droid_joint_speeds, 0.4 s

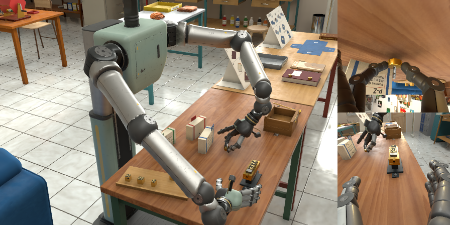R joints 66 29 -103 27 -25 89 125, 641 -201 875, -5 98 -21, 100 5 0, 126, tips 0 -73 145, 23 72 147, 0 71 147, -23 70 148. L joints 87 27 -120 78 -55 42 -84, 470 102 827, -47 -41 -78, 66 -75 0, 22, tips 0 22 144, 23 -95 136, 0 -17 146, -23 -96 135. Torso joints 748. Base. Camera 1003 -1197 1714, -49 75 -46, 85 53 -3

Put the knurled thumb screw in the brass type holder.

[0.00, -0.01, 0.00, -0.02, 0.01, 0.01, 0.01, 0.23, 0.000, 0.030, 0.001, 0.000, -0.036, 0.001, 0.000, -0.036, 0.001, 0.000, -0.035, 0.001, 0.16, 0.14, 0.34, 0.20, -0.26, 0.00, 0.75, 0.94, 0.000, 0.009, 0.004, 0.000, 0.020, 0.012, 0.000, -0.014, 0.008, 0.000, 0.018, 0.012, 0.000, 0.000, 0.000, 0.000]
